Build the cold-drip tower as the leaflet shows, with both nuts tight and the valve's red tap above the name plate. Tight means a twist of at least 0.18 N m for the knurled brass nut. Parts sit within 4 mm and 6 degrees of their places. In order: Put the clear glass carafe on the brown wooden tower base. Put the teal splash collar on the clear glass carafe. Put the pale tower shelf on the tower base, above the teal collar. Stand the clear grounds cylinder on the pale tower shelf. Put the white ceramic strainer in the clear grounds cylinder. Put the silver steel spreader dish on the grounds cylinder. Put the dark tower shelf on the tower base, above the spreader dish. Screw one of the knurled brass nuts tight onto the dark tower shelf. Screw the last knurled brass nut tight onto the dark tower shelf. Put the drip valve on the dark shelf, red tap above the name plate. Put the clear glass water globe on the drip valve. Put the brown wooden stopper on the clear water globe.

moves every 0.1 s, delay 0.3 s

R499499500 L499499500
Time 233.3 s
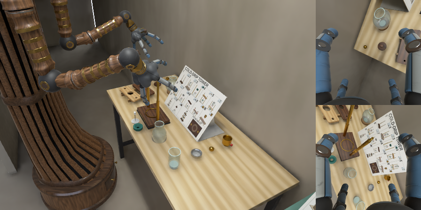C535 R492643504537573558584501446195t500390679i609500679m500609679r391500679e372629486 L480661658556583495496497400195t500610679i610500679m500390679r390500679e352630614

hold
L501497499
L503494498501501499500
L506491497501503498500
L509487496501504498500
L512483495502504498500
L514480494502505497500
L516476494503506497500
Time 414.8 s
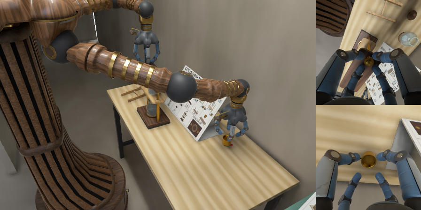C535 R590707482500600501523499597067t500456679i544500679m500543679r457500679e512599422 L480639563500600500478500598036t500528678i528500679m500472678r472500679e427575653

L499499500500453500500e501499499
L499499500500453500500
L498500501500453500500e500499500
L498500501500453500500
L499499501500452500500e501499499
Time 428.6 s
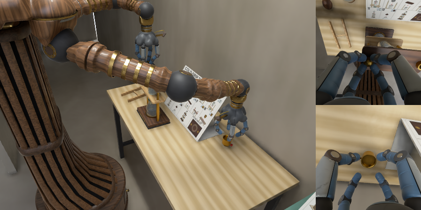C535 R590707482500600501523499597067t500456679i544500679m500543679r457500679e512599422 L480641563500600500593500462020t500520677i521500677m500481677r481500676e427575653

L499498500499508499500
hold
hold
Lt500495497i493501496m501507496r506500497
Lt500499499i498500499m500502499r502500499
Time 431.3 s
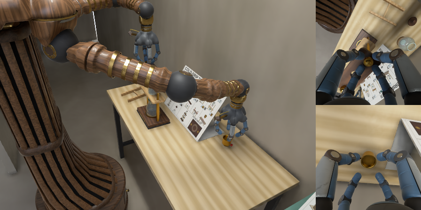C535 R590707482500600501523499597067t500456679i544500679m500543679r457500679e512599422 L480640564500600501467499594036t500528679i528500679m500472679r472500679e427573653

L499499500500454500500e501498499
L499499500500455500500
L499499500500455500500e501498499
L498499501500454500500
L498499501500454500500
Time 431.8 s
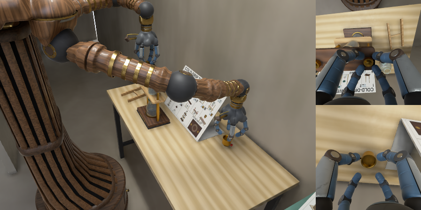C535 R590707482500600501523499597067t500456679i544500679m500543679r457500679e512599422 L480640563500600500406500534036t500528679i528500679m500472679r472500679e427572653

L499499501500454499500e500499500
L499500500500455499500
L498500500500455500500e501498499
L498500500499454500500
L499499501500454500500e500498500
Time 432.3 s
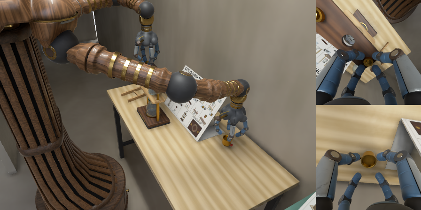C535 R590707482500600501523499597067t500456679i544500679m500543679r457500679e512599422 L480640564500600501414500449036t500528679i528500679m500472679r472500679e427570653

L498499501500455500500
L498499500500455499500e500499500
L499500500500466499500
L499499501500485500500
hold
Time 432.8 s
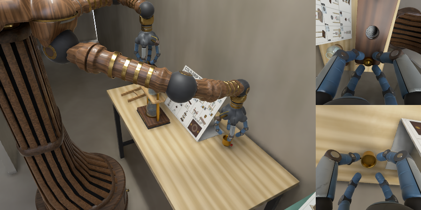C535 R590707482500600501523499597067t500456679i544500679m500543679r457500679e512599422 L480640564499600500483500401036t500528679i528500679m500472679r472500679e427569653

hold
L498500500m500501500
Lt500496500i495500500m500505500r504500500
L498501500
Lt500496500i495500500m500505500r505500500
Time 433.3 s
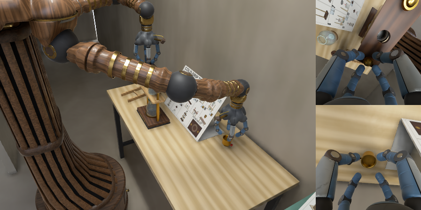C535 R590707482500600501523499597067t500456679i544500679m500543679r457500679e512599422 L480640564500600500514500401036t500528679i528500679m500472679r472500679e427568653

L499500500500503500500t500496500i495500500m500505500r505500500
L499499500500520500500t500499500i498500499m500502499r501500499e500501501
L498499500500537500500t500497499i495500497m500506497r504500498
L498499500500544500500t500495497i490500494m500511494r508500495e500504501
L499499500499546500500t500492495i486500492m500514492r512500493
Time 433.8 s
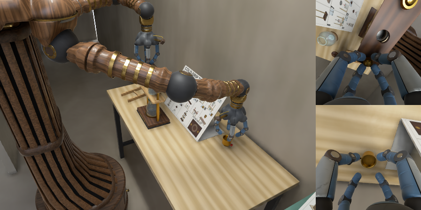C535 R590707482500600501523499597067t500456679i544500679m500543679r457500679e512599422 L480641563499600500508500400026t500523679i522500679m500477680r477500679e427569653

L499499500499546500500i487501493r511500494e500503500
L498499500500546500500r510500495
L498499499500546499500
L498498499500546500500m502511494e501504500
L498498500500546500500t500495497
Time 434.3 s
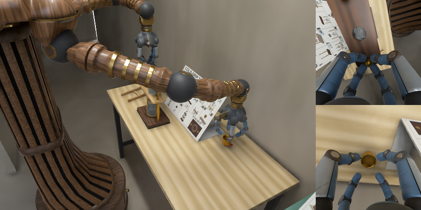C535 R590707482500600501523500597067t500456679i544500679m500543679r457500679e512599422 L480641564499600500431500428020t500520677i520500677m499480677r480500676e427570653

L498499499500546500500r510499495e502501498
L498498500500545500500
L498498500500545500500e502502498
L498499500500546500500
L497499500500546500500e502502498
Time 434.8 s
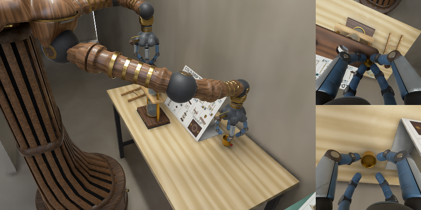C535 R590707482500600500523499597067t500456679i544500679m500543679r457500679e512599422 L480641564500600500400500508020t500520677i520500677m499480677r480500677e427571653

L498498500500546500500
L498499500500546500500e501502499
L498499500500546500500
L498498500500546500500
L498499500500545500500e502501498
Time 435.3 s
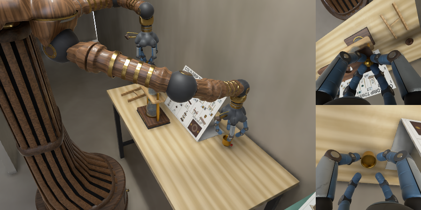C535 R590707482500600501523500597067t500456679i544500679m500543679r457500679e512599422 L480641564500600500443500582020t500521677i520500677m499481677r480500677e427572653

L498499500500545500500
L498498500500546500500
L498498500500546500500e501502499
L498499500500546499500
L498499500500546499500e500501500
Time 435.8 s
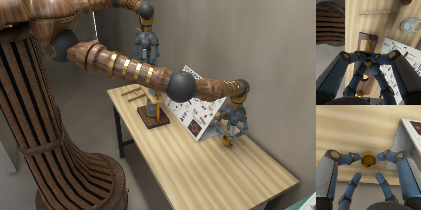C535 R590707482500600501523499597067t500456679i544500679m500543679r457500679e512599422 L480641563500600500526500596020t500521677i520500677m499481677r480500677e427573653

L498498501500546500500
L498499500500546500500
L499499500500545500500e501501500
L499498500500545500500
L498498500500546500500
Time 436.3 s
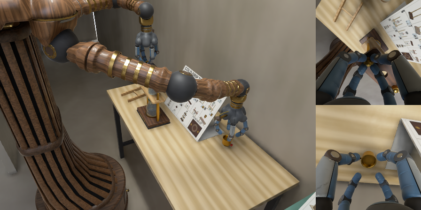C535 R590707482500600501523499597067t500456679i544500679m500543679r457500679e512599422 L480641563500600500591500540020t500521677i520500677m499481677r480500676e427574653

L499499500500546500500e500501501
L499499500500546500500t500494498i487499494m501510495
L499498500500546500500
L499499500499535500500e499502501
L498499500499516500500
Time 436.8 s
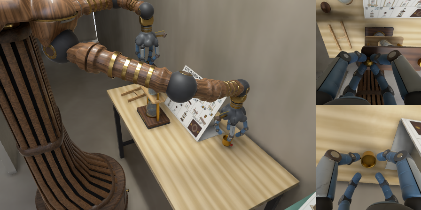C535 R590707482500600501523499597067t500456679i544500679m500543679r457500679e512599422 L480641564500600500590500456020t500521677i520500677m500481677r481500676e427575653

L498499500500504499500
Lt500497498i489499494m501509495r507500496
Lt500496497i488499493m501511494r509500495
Lt500498499i494500497m500506498r505500498
Lt500499500i500500501m500500501r500499500
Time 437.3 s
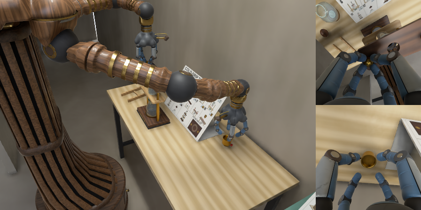C535 R590707482500600501523499597067t500456679i544500679m500543679r457500679e512599422 L480641564500600500564500423020t500520677i520499678m500480678r481500676e427575653

Lt500501500i501500500m500499500r499500500
L499498500t500502500i501500500m500498499r498500500
L499498500500488500500t500502500i502500499m500498499r498500500
L498498500500469500500t500503500i502500499m500497499r497500500
L498499501500457500500i503500500e501500499
L499499501500454500500i502500500m500498500r499500500
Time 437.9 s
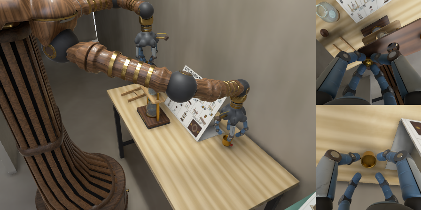C535 R590707482500600501523499597067t500456679i544500679m500543679r457500679e512599422 L480641563500600500566500425025t500522677i523499678m500478678r479500677e427574653

L499499501500454500500i502500500r499500500e501499500
L498500500500454500500t500502501i502500501m500497501r498500501
L498500500500454500500t500503501r497500501e500501501
L499499500500455500500i502500501m500497501r496500502
L499499501500455500500t500502501e501498499
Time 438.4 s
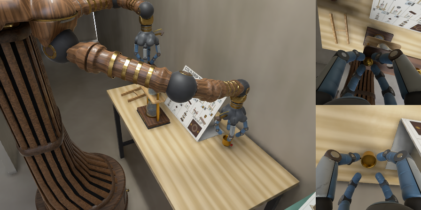C535 R590707482500600501523499597067t500456679i544500679m500543679r457500679e512599422 L480641564500600500600500497030t500525677i526500678m500475677r476500677e427574653

L498500500500454500500
L498500500500454500500e501499499
L499499500500454500500
L499499500500454500500
L499499500500455500500e500500501
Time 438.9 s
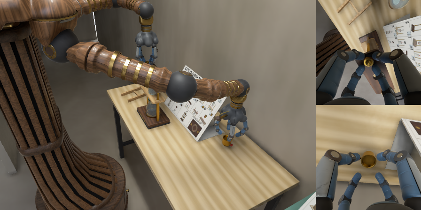C535 R590707482500600501523499597067t500456679i544500679m500543679r457500679e512599422 L480641563500600500566500575036t500528679i528500679m500473678r473500679e427573653

L498500501500455500500
L498500501500454500500e500499500
L498500500500454500500
L499499500500455500500e501497499
L499499500500455500500
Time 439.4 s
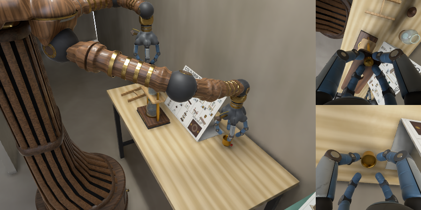C535 R590707482500600501523499597067t500456679i544500679m500543679r457500679e512599422 L480641563500600500484500599036t500528679i528500679m500472678r473500679e427573653

L499499501500454500500
L498499501500454500500e501499499
L498500501500454500500
L498500500500455500500e501499499
L498500500500455500500
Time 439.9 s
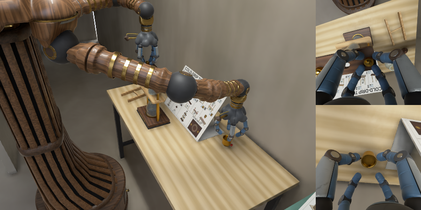C535 R590707482500600501523499597067t500456679i544500679m500543679r457500679e512599422 L480641563500600500414500550036t500528679i528500679m500472678r473500679e427572653

L499498500500454499500e500498500
L499499501500454499500
L498500501499454500500e500499499
L498500500499454500500
L499499500500455500500
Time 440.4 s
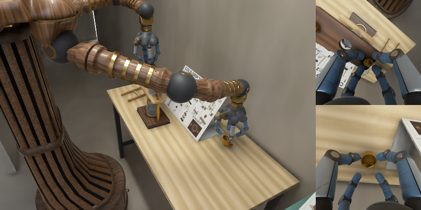C535 R590707482500600501523499597067t500456679i544500679m500543679r457500679e512599422 L480641563500600501406500466036t500528679i528500679m500472678r473500679e427570653

L499499501500455500500e501498499
L499499501500454499500
L498499501500454499500
L498500500500459500500e501499499
L499499500500476500500
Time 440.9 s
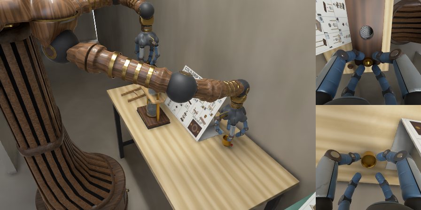C535 R590707482500600501523499597067t500456679i544500679m500543679r457500679e512599422 L480641563499600500467500406036t500528679i528500679m500472678r473500679e427569653

L499499500
hold
hold
L498500501t500496500i496500500m500502500r503500500
L498501501t500495500i495500500m500508500r505500500
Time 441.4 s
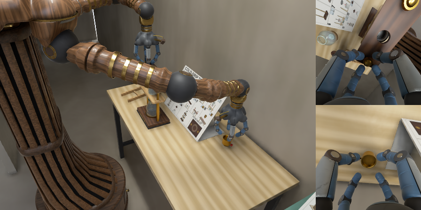C535 R590707482500600501523499597067t500456679i544500679m500543679r457500679e512599422 L480641563500600500514500401036t500528679i528500679m500472678r473500679e427568653

Lt500495500i495500500m500506500
L499500500500503500500t500495500i494500500r505500500
L499499500500520500500t500495500i494500500m500504500r505500500
L499499500500538500500t500498499i496501498m500504498r504500498e501504500
L498500500500546500500t500492495i487501492m501514493r513500493
L498500500500547500500t500486491i478502486m501523486r522500486e500503501
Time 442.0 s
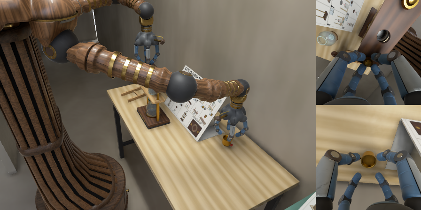C535 R590707482500600501523499597067t500456679i544500679m500543679r457500679e512599422 L480641564500600500512500401025t500523679i523499679m500478679r477500679e427568653

L498499500500547500500t500486491i478501486
L498499500500547500500t500484490i476501484m501525484r524500484
L498499500500547500500i475501484m501525484e501502499
L498498500500548500500
L498498500500548500500r524499485
